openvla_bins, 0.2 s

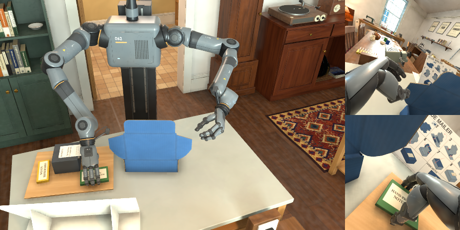R -334 259 1366, -1 83 56, 21 55 -81, 80, tips 16 -4 123, 28 92 125, 6 93 125, -17 93 121. L 119 71 1315, -84 53 -3, -36 -53 76, 31, tips 17 -23 123, 26 -71 125, 6 -71 124, -13 -40 66. Base. Camera 1829, 1 -81 -58

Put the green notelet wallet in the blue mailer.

128 127 127 128 128 128 173 128 128 128 128 128 128 128 128 128 128 128 128 128 128 128 128 128 128 84 128 128 128 128 128 128 128 128 128 128 128 128 128 128 128
